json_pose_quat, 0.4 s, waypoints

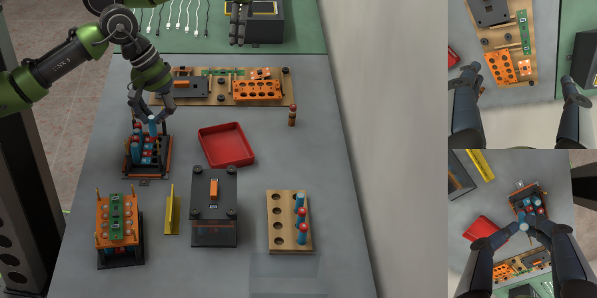R 359 -66 165, -8 1 -100, -99 15 8, 8, tips 0 -13 144, 12 11 146, -12 12 146. L 501 335 173, 0 0 -100, 9 100 0, 126, tips 0 75 145, 12 -74 147, -12 -74 147. Base. Camera 705 -1015 1004, -14 71 -69, 98 19 0
{"right": {"position": [0.359, -0.066, 0.165], "rotation": [0.027, 0.653, -0.756, -0.032], "gripper": 0.008, "thumb": [0.000, -0.013, 0.144], "index": [0.012, 0.011, 0.146], "middle": [-0.012, 0.012, 0.146]}, "left": {"position": [0.501, 0.335, 0.173], "rotation": [0.000, 0.043, 0.999, -0.001], "gripper": 0.126, "thumb": [0.000, 0.075, 0.145], "index": [0.012, -0.074, 0.147], "middle": [-0.012, -0.074, 0.147]}, "base": [0.000, 0.000, 0.000]}

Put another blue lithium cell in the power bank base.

{"right": {"position": [0.358, -0.065, 0.151], "rotation": [0.027, 0.651, -0.758, -0.032], "gripper": 0.000, "thumb": [0.000, -0.002, 0.140], "index": [0.012, 0.003, 0.142], "middle": [-0.012, 0.003, 0.142]}, "left": {"position": [0.502, 0.335, 0.173], "rotation": [0.002, 0.041, 0.999, -0.002]}}
